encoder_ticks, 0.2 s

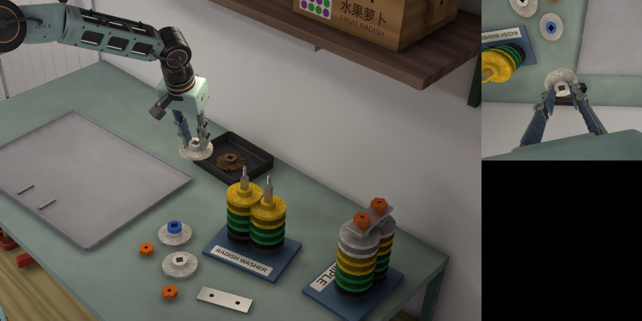R joints -28 46 -40 81 44 52 134, 679 61 218, 27 10 -96, -38 92 -1, 32. Torso joints 424. Base. Camera -165 -939 1116, 57 57 -59, 71 -70 0
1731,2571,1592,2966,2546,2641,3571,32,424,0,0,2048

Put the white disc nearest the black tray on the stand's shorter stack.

1737,2548,1550,2933,2534,2707,3579,0,424,0,0,2048
